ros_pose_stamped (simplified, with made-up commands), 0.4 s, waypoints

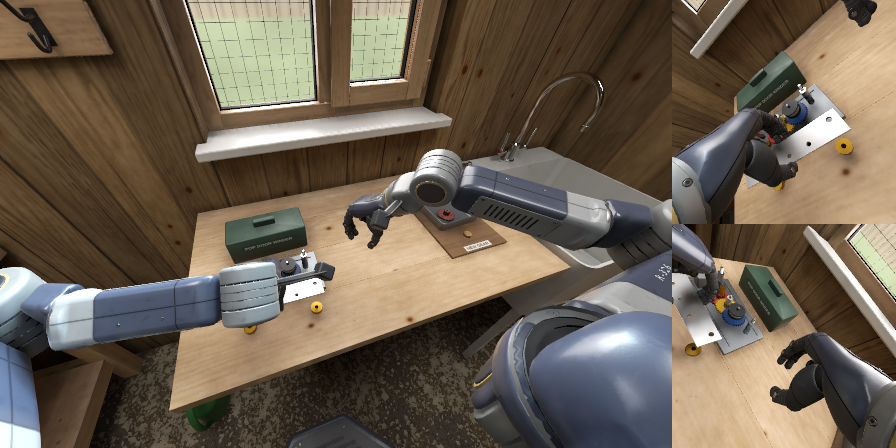R 451 -203 138, 0 0 -100, 88 48 0, 36, tips 15 21 124, 23 72 126, 6 72 125, -10 40 66, -21 39 60. L 400 11 80, 0 0 -100, -100 0 0, 35, tips 15 -22 124, 24 -72 125, 6 -72 125, -10 -40 59, -21 -39 54. Base. Head -18 43. Camera 111 -27 544, 69 -23 -69, -31 -95 0
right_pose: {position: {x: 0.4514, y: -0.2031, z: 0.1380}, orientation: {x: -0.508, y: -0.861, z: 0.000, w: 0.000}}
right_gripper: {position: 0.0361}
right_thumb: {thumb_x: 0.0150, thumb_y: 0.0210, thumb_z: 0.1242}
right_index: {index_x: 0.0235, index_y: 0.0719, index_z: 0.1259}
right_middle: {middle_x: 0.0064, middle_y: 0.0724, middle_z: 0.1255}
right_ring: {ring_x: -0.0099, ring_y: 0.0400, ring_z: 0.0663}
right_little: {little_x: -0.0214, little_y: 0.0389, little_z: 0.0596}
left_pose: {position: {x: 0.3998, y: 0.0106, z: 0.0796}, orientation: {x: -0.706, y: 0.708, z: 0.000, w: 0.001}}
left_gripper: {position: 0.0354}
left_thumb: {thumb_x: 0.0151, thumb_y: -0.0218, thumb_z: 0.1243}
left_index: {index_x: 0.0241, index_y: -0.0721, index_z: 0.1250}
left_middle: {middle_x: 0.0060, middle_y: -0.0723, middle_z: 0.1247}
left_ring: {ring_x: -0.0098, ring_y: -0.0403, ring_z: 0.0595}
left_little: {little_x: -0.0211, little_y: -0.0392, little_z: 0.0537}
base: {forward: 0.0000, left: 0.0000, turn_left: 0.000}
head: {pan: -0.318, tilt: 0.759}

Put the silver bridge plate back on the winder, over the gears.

right_pose: {position: {x: 0.4516, y: -0.2029, z: 0.1377}, orientation: {x: -0.508, y: -0.861, z: 0.000, w: 0.001}}
right_thumb: {thumb_x: 0.0152, thumb_y: 0.0208, thumb_z: 0.1244}
right_index: {index_x: 0.0234, index_y: 0.0719, index_z: 0.1259}
right_middle: {middle_x: 0.0063, middle_y: 0.0723, middle_z: 0.1255}
right_little: {little_x: -0.0215, little_y: 0.0393, little_z: 0.0595}
left_pose: {position: {x: 0.4837, y: 0.0147, z: 0.1141}, orientation: {x: -0.710, y: 0.704, z: 0.001, w: 0.001}}
left_gripper: {position: 0.0208}
left_thumb: {thumb_x: 0.0171, thumb_y: -0.0455, thumb_z: 0.1176}
left_index: {index_x: 0.0228, index_y: -0.0593, index_z: 0.1222}
left_middle: {middle_x: 0.0056, middle_y: -0.0604, middle_z: 0.1210}
left_ring: {ring_x: -0.0098, ring_y: -0.0413, ring_z: 0.0570}
left_little: {little_x: -0.0211, little_y: -0.0402, little_z: 0.0514}
